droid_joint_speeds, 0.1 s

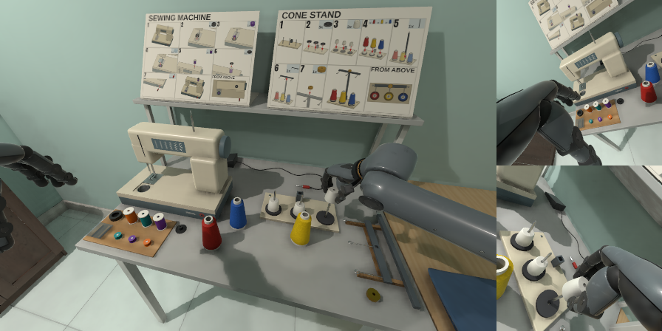R joints 22 81 -21 127 54 -63 37, 565 -288 127, 11 -9 -99, 97 24 9, 29, tips 16 23 123, 25 68 125, 6 67 124, -14 43 57. L joints -9 83 58 127 -87 99 -145, 359 299 319, 6 -4 -100, -100 -7 -5, 96, tips 17 13 122, 29 -106 123, 6 -107 125, -18 -107 121. Torso joints 534. Base. Head -3 34. Camera 139 -5 528, 83 -4 -56, -5 -100 0

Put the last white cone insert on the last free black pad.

[-0.12, -0.12, -0.14, -0.05, -0.26, 0.12, 0.03, 0.86, 0.000, 0.000, 0.000, 0.000, 0.000, 0.000, 0.000, 0.000, 0.000, 0.000, 0.000, 0.000, 0.00, 0.01, -0.01, 0.00, 0.00, 0.00, 0.00, 0.00, 0.000, 0.000, 0.000, 0.000, 0.000, 0.000, 0.000, 0.000, 0.000, 0.000, 0.000, 0.000, 0.000, 0.000, 0.000, 0.00, 0.00, 0.00]
